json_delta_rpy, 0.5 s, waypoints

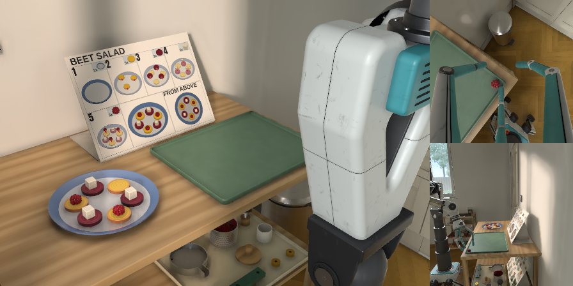R 435 -559 72, 32 -21 -92, -95 -11 -30, 77, tips 0 -45 199, 39 22 199, -39 23 200. Base. Camera -251 497 686, 65 -58 -49, -65 -76 2

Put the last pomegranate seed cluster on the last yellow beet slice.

{"arm": {"position": {"x": 13.0, "y": -0.3, "z": -30.4}, "thumb": {"thumb_x": 0.0, "thumb_y": -0.2, "thumb_z": 0.0}, "index": {"index_x": 0.3, "index_y": 0.1, "index_z": 0.0}, "middle": {"middle_x": 0.2, "middle_y": 0.2, "middle_z": -0.1}}}
